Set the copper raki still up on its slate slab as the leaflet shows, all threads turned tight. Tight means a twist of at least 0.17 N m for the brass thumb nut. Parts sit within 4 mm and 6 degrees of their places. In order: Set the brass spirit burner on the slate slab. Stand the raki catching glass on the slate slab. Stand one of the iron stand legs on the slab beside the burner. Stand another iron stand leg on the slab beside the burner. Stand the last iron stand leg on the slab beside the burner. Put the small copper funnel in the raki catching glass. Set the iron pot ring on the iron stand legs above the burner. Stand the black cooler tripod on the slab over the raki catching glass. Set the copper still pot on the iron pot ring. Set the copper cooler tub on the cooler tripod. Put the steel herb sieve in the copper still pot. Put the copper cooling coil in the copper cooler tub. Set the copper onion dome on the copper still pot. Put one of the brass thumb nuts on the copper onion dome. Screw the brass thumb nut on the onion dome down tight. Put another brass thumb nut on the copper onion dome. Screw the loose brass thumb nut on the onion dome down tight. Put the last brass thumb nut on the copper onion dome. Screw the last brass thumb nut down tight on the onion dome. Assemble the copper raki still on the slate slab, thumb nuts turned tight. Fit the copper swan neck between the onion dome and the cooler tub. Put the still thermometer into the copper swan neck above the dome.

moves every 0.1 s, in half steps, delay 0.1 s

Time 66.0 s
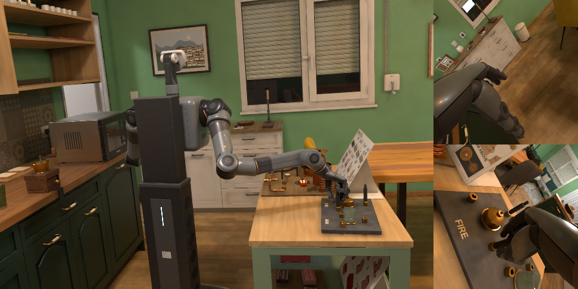C510 R613646662505598483597499525025t517526624i525568625m506567624r487541560e499600664 L406596875501600500455500411096t517513622i529394623m506393625r482393621e376610794

Rr500499505
Rr500500503
hold
hold
Rr500500501
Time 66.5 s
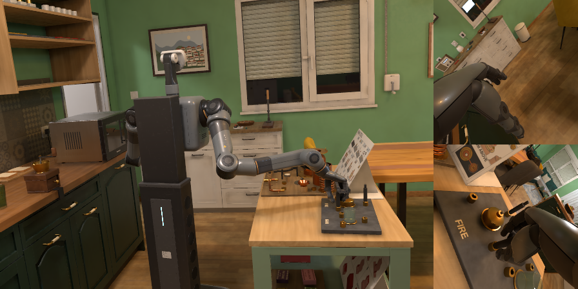C510 R613646662505598483597499525028t517525624i526570625m506569624r487540566e499600664 L406596875501600500455500411096t517513622i529394623m506393625r482393621e376610794

hold
R500494500
R500470500
R500442500
R500420500500498500500
R496414508500496500500
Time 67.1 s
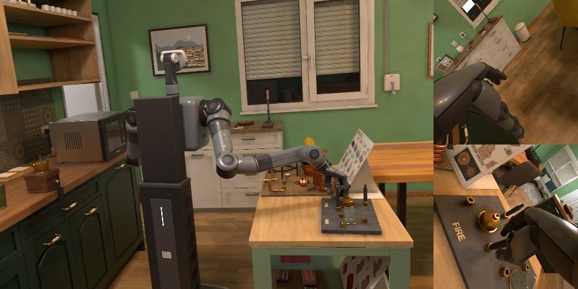C510 R613640662505598483597499525028t517525624i526570625m506569624r487540567e499598662 L406596875501600500455500411096t517513622i529394623m506393625r482393621e376610794

R495426538500490500500
R491446569500484500500
R489470593498482501500
R490488606498482501500
